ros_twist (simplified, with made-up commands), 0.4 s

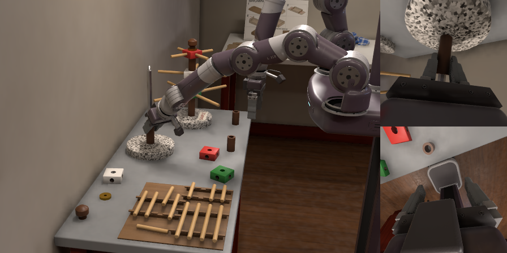R 327 -82 152, 0 0 -100, -15 -99 0, 94. L 692 -2 88, 52 -47 -72, 69 72 2, 29. Base. Camera 282 1586 763, 15 -91 -38, -99 -17 1

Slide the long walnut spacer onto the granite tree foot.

right_twist: {linear: {x: 0.001, y: 0.000, z: 0.000}, angular: {x: 0.00, y: 0.00, z: 0.00}}
right_gripper: {position: 0.094}
left_twist: {linear: {x: -0.007, y: 0.003, z: -0.004}, angular: {x: 0.00, y: 0.00, z: 0.00}}
left_gripper: {position: 0.000}
cmd_vel: {linear: {x: 0.000, y: 0.000}, angular: {z: 0.000}}
